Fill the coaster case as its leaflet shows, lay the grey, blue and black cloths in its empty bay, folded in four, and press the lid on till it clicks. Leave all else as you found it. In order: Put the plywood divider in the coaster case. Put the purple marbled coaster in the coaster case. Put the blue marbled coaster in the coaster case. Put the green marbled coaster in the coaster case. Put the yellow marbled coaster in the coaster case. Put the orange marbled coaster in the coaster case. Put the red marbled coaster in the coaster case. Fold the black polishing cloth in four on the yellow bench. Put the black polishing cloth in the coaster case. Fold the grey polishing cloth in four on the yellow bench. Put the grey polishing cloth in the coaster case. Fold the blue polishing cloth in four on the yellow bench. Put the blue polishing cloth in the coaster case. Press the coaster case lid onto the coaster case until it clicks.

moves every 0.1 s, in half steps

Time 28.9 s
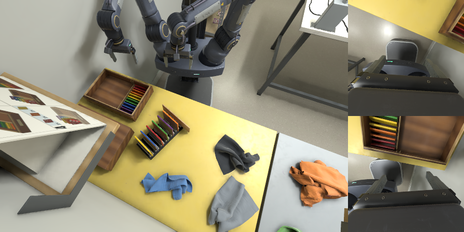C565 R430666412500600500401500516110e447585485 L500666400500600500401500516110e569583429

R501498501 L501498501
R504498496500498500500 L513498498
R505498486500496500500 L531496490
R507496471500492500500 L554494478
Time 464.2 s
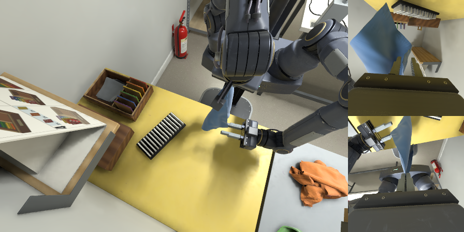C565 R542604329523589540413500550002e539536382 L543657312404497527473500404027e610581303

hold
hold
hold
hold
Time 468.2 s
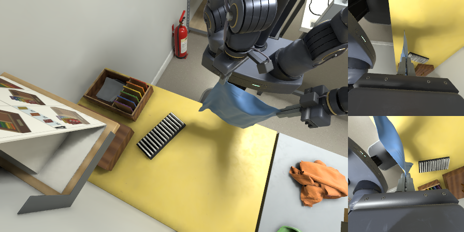C565 R537613337500600502426501432002e528529408 L585627313455587519459499409002e634528358

R507524514489470488500 L527478521489504477500
R507524514489470488500 L525484523490504478500
R508524515489472488500 L526488528490502481500
R505522515489472488500 L525500535493502486500
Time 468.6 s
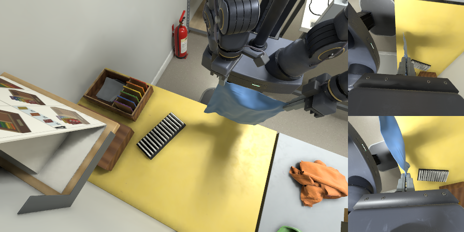C565 R539619339509599495442501419002e525529413 L590624318469594514458499409002e642527365

R507522517489472488500 L525508544495502490500
R512522526492478491500 L524514548498500493500
R516524536494484492500 L526514549498500493500
R521522548496490496500 L526514549498500493500
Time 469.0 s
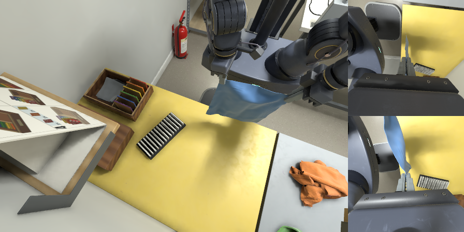C565 R541623344516598492454500411002e522529417 L594627326473596512457500410002e657530366

R523522555497494497500 L524516545497500495500e597540463
R525522557498496496500 L519526538e563530471
R525526557498496496500 L516536533e521514489
R521534548 L512542529500500497500e489496504
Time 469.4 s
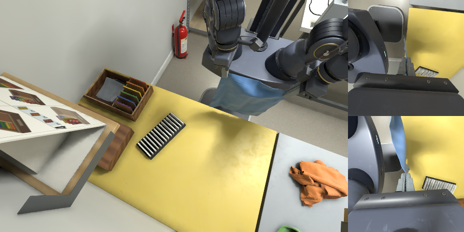C565 R546629356519598491457500410002e521530425 L599634335476596511457500410002e670535361

R517546539 L510544528e464482516
R512550526 L505544518500502500500e406460540
R508550521 L503544505e370456545
R504554514 L500546497e372470521
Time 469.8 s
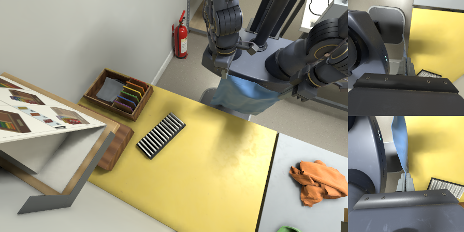C565 R548638361519598491457500410002e521530423 L600642338477597511457500410002e653529368

R502560507 L500550497e399488488
R501562501 L501552499
R501564501e516502421 L500552500
R500556500e514506427 L501546501
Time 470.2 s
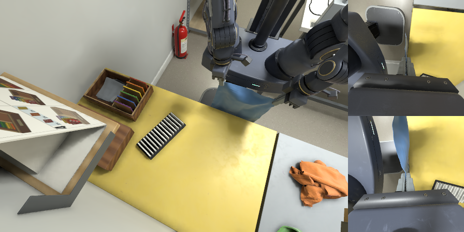C565 R548653361519598491457500410002e523530410 L600654337477597511457500410002e635528362

R501542501 L501534501
R501522501 L501518501
L500506503
hold
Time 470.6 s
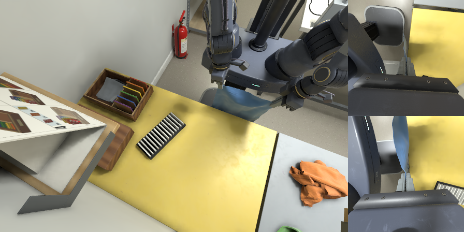C565 R548657361519598491457500410002e524531402 L600657337476597511457500410002e630529357

hold
hold
hold
hold
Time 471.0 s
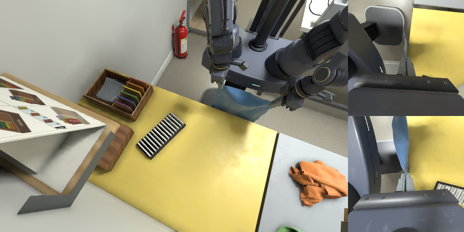C565 R548657361519598491457500410002e524531402 L600657337476597511457500410002e630529357

R501500501
hold
hold
hold
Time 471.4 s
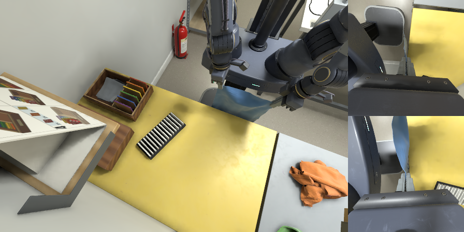C565 R548657361519598491457500410002e524531402 L600657337476597511457500410002e630529357

hold
hold
hold
hold
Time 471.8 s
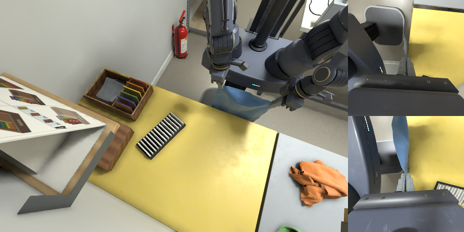C565 R548657361519598491457500410002e524531402 L600657337476597511457500410002e630529357

hold
hold
hold
hold
R499510501500498500500 L504508498
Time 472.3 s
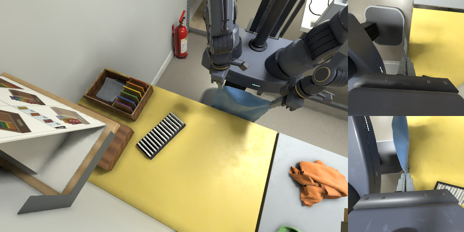C565 R548657361519598491457500410002e524531402 L600657337476597511457500410002e630529357

R496522499 L508520494500498500500
R492538491 L503536487
R490546484 L497546482
R492550479 L492550479
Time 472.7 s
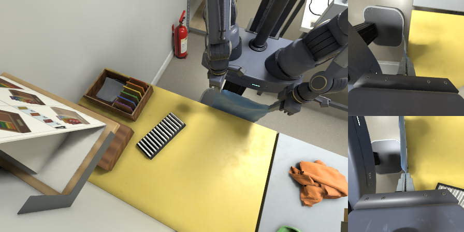C565 R547663360519598491458500409002e523535392 L600663335476597511458500409002e626533347

R490548478 L489548477
R487544472 L487544472
R484542467 L485542468
R482540466 L482540466
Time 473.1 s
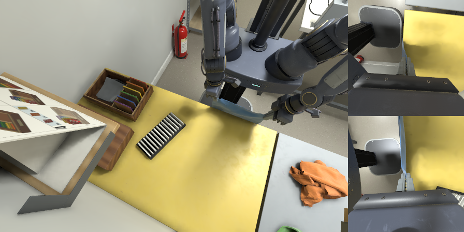C565 R544674353519598491458500409002e520542379 L597674328476597511458500409002e622540332

R482540466 L484540464
R482538466 L484538464
R484538464 L482536463
R480530459 L480528459
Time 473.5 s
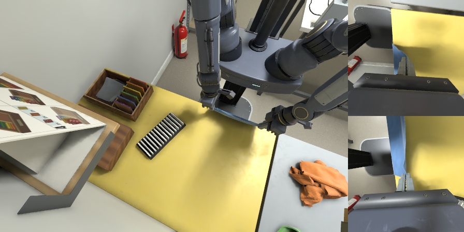C565 R541682345519598491458500409002e517550369 L594682321476597511458500409002e618549323

R479522455 L479520455
R477516453 L477516453
R476516452 L476518452
R476516452 L476518452
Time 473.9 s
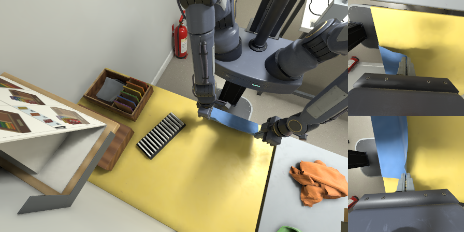C565 R536687335519598491458500409002e514556365 L589687311476597511458500409002e612554320

R477518453 L477516453
R479514452 L479512452
R477510450 L477510450
R476506449 L477508450
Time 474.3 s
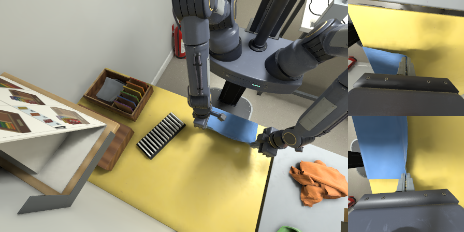C565 R531690325519598491458500409002e511561362 L584690300476597511458500409002e606559318

R477504450 L477504450
R476502449e502522483 L474502448
R477502450e502522483 L476502449497500500500
R476502449e497526482 L476502449
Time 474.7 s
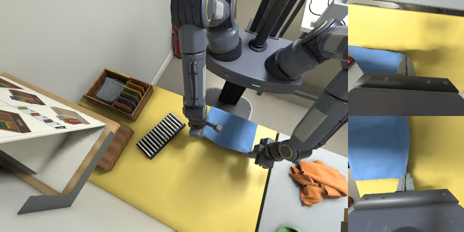C565 R526691314519598491458500409002e510566359 L579691289476597511458500409002e601564317

R477504450e493530483 L477502450
R476502449e493532483 L477502450
R476502449 L476502449
R476502449 L476502449
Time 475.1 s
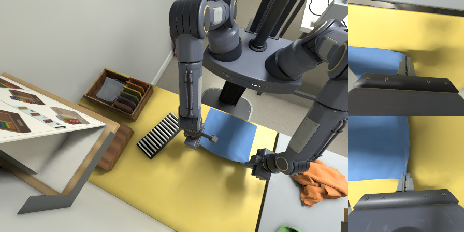C565 R522692305519598491458500409002e509571356 L574691280476597510458499409002e597569315

R477504450 L477504450
R482502460 L482502460
R485500471 L485500471
R493500486 L493500486
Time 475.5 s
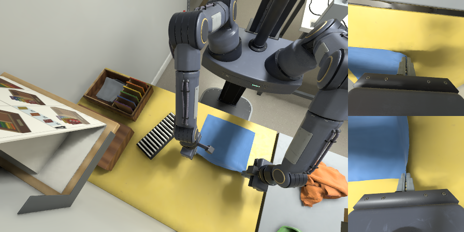C565 R517693295519598491458500409002e508577353 L570692270476597510458500409002e595575313

L498498496
hold
hold
R500498503
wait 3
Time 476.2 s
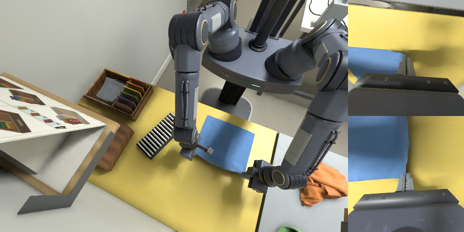C565 R517693294519598491458500409002e508577353 L569692269476597510458499409002e595575313

R499490507501500501500 L506490505
R501482514 L509482511500502500500
R506470524497500503500 L513472519497502503500
R512466529492500503500 L516468527495502503500
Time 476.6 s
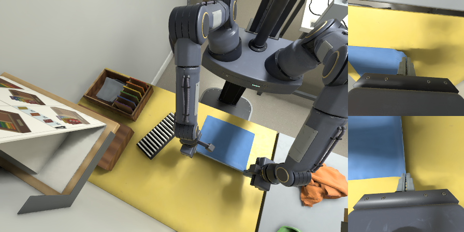C565 R517689297518598490457498410002e509574354 L571689272475596509457498410002e596572314

R515464532489500506500 L518464532490500505500
R515464535489500506500 L516464533489500504500
R515468537490500505500 L518468534489500504500
R517472539490500505500 L519472536489502504500
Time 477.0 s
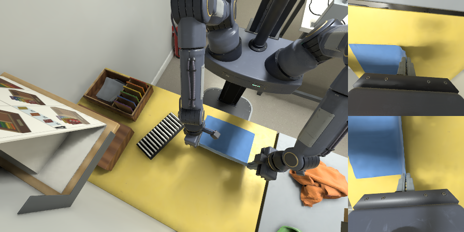C565 R520683303515597483457491410002e511563360 L574683277473596503457491410002e601561318

R517474539489500506500 L519474538490502505500
R518474540489500506500 L519476538490500505500
R520480541489500506500 L522482538488500505500
R520490541489500506500 L521490540488500505500
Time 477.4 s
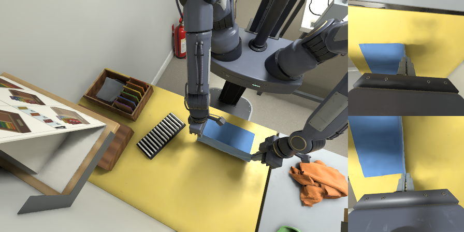C565 R524678312510596475458481411002e514555366 L578678286469595495457481412002e610553322

R518498543488500505500 L521498540489500506500
R518502543488500505500 L520502541489500506500
R520502544488500505500 L521504543488500505500
R521504545489500506500 L523506544488500505500
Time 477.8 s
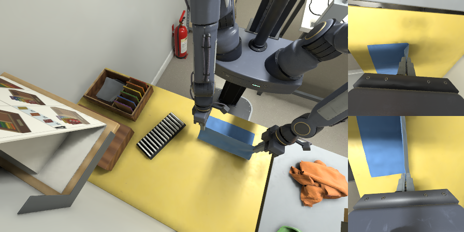C565 R528678320507594466459472413002e518551368 L582679295465593487458472414002e624551319

R521512543489500506500 L522514541488502505500
R519520538489502506500 L521520537489502506500
R517524539489502506500 L518524534489500506500e605572451
R515524537489500506500 L516524533489500506500e585574461
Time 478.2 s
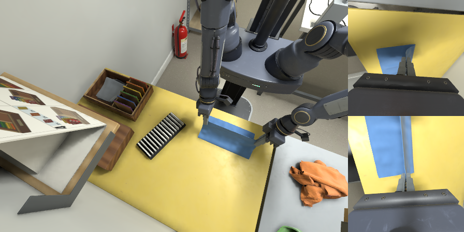C565 R532682328503591459459464416002e525551365 L586683302462590481458464416002e646561310

R515526540490500505500 L516526536488500505500e571576464
R514528539490500505500 L516526536490500505500
R515530537490500505500 L516528533490498505500
R515532535490500505500e516550455 L516532530490498505500
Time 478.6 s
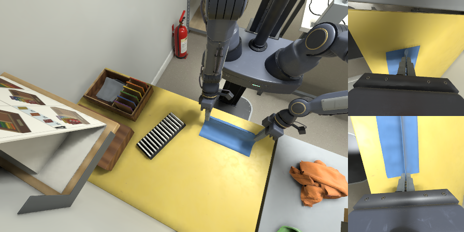C565 R535687335501588453461457418002e530558357 L589687309459588475459458419002e659576304

R513534533490502505500e511558454 L515534532490500505500
R511534533490502505500e514562454 L515534532490500505500
R510526528493500505500 L513526525492498503500
R507520522495500503500 L510520519495498503500
